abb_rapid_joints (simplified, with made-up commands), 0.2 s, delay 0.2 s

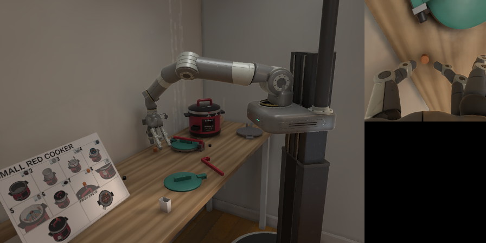R joints 2 74 -53 75 42 71 157, 625 -342 58, 0 0 -100, -50 87 0, 41, tips 0 -34 176, 30 122 159, 0 31 178, -30 124 157. Torso joints 894. Base. Camera 553 1142 607, -6 -96 -28, -100 8 -5
MoveAbsJ [1.7,74.4,-52.9,74.8,41.8,71.4,156.8], v10, fine, tool0;
g_MoveTo 41.4;
Set_thumb [0.0,-33.6,175.7];
Set_index [30.3,121.9,159.5];
Set_middle [0.0,31.1,178.3];
Set_ring [-30.3,124.5,157.2];
Set_torso [894.1];
Set_base [0.0,0.0,0.0];

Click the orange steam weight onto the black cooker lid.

MoveAbsJ [2.6,77.2,-51.7,73.2,44.0,69.3,157.3], v80, fine, tool0;
g_MoveTo 42.1;
Set_thumb [0.0,-34.1,175.8];
Set_index [30.3,125.8,155.6];
Set_middle [0.0,31.5,178.4];
Set_ring [-30.3,125.0,157.1];
